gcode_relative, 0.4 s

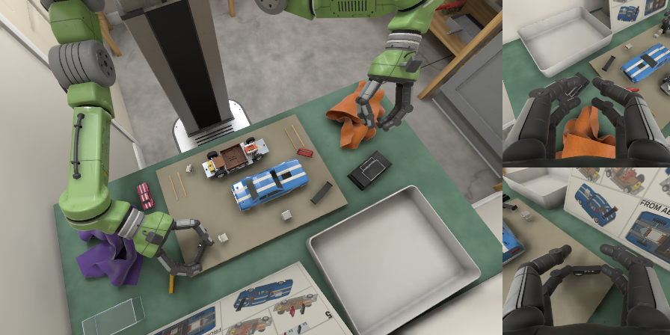R 646 -160 53, 62 57 -54, 68 -74 0, 42, tips 18 -29 146, 18 29 147, -18 31 147, -18 -31 147. L 555 331 150, 61 -43 -67, -57 -82 0, 16, tips 18 16 147, 18 -16 146, -18 -16 146, -18 16 146. Base. Camera 709 -37 643, -33 11 -94, 40 91 -3

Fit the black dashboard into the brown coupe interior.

T1 G91 G1 X-5.1 Y5.5 Z19.1 A0.0 B0.1 C1.5 S42.9
T1 M100 (middle) 0.0 -1.0 0.6
T1 M100 (ring) 0.0 1.5 0.2
T2 G91 G1 X0.0 Y0.0 Z0.0 A0.0 B0.0 C0.0 S15.7
